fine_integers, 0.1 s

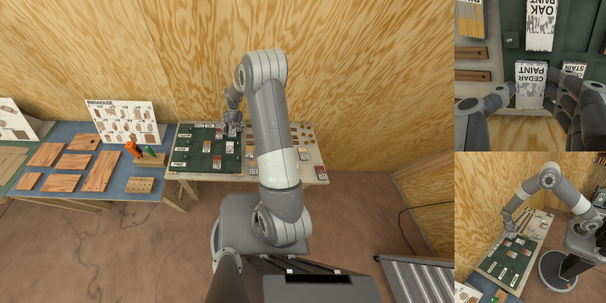R 629 131 89, 0 0 -100, 3 100 0, 45, tips 0 -35 175, 30 33 178, 0 33 178, -30 33 178. Base. Camera 7 158 879, 50 1 -87, 1 -100 0
62904,13103,8926,480,31411,-46,4500,0,-3511,17548,3034,3319,17813,0,3319,17785,-3034,3319,17809,0,0,0

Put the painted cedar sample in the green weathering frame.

63497,14434,7111,343,31415,89,2998,0,-2308,17249,3034,2609,17688,0,2607,17595,-3034,2611,17684,-1,0,-4
